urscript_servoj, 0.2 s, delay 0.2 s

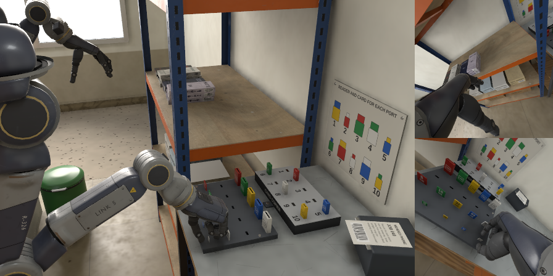R joints -5 -10 8 121 -7 -74 13, 395 -244 16, 0 0 -100, 96 -28 0, 10, tips 15 29 124, 16 64 126, 6 44 74, -10 41 66, -22 39 59. L joints -87 -60 135 129 76 -107 15, 327 355 259, 0 0 -100, -100 0 0, 96, tips 15 12 123, 21 -106 124, 4 -106 125, -13 -107 122, -28 -104 102. Torso joints 635. Base. Camera 66 -790 583, 46 77 -44, 85 -52 -2
servoj([-0.0847, -0.1802, 0.1472, 2.1077, -0.1196, -1.2969, 0.2284]) # right
rq_move(228) # right
set_thumb([0.015, 0.029, 0.124]) # right
set_index([0.016, 0.064, 0.126]) # right
set_middle([0.006, 0.044, 0.074]) # right
set_ring([-0.010, 0.041, 0.066]) # right
set_little([-0.022, 0.039, 0.059]) # right
servoj([-1.5167, -1.0540, 2.3579, 2.2584, 1.3260, -1.8697, 0.2673]) # left
rq_move(0) # left
set_thumb([0.015, 0.012, 0.123]) # left
set_index([0.021, -0.106, 0.124]) # left
set_middle([0.004, -0.106, 0.125]) # left
set_ring([-0.013, -0.107, 0.122]) # left
set_little([-0.028, -0.104, 0.102]) # left
set_torso([0.635])
set_base([0.000, 0.000, 0.0000])

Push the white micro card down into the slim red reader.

servoj([-0.0841, -0.1826, 0.1466, 2.0997, -0.1193, -1.2862, 0.2301]) # right
rq_move(230) # right
set_index([0.015, 0.064, 0.126]) # right
set_middle([0.006, 0.044, 0.075]) # right
set_ring([-0.010, 0.041, 0.065]) # right
set_little([-0.022, 0.040, 0.059]) # right
set_base([0.000, 0.000, 0.0002])
